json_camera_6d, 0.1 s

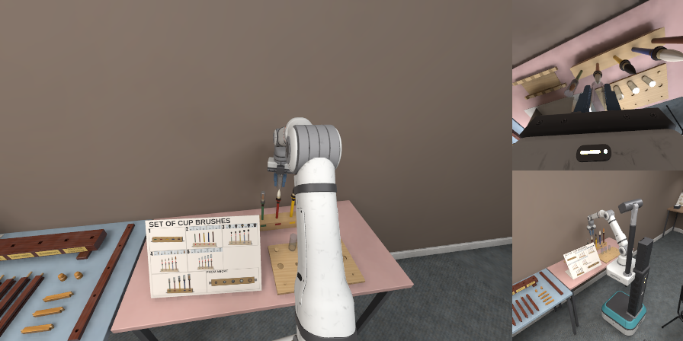R 106 58 881, 0 83 55, 98 10 -15, 25. Base. Camera 819, 0 -83 -56
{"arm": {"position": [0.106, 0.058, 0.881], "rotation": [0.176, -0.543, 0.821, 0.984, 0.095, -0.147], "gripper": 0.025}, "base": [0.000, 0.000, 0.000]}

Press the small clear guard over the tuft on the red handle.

{"arm": {"position": [0.107, 0.086, 0.901], "rotation": [0.175, -0.541, 0.823, 0.984, 0.102, -0.143], "gripper": 0.001}, "base": [0.000, 0.000, 0.000]}
